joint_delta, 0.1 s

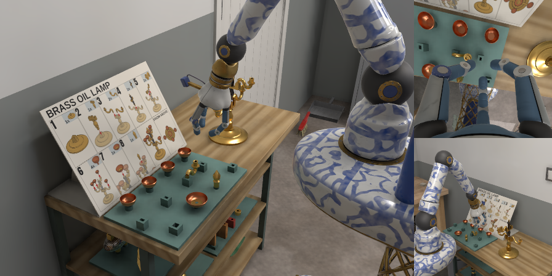R joints -21 25 -7 125 11 14 106, 488 108 150, 27 6 -96, -19 -98 -12, 31, tips 0 -24 147, 21 12 147, -20 12 146. Torso joints 541. Base. Camera -131 945 712, 51 -70 -49, -80 -59 1

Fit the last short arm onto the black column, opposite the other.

R499550530437445570509500i500500499m500500500 T499 B500500500
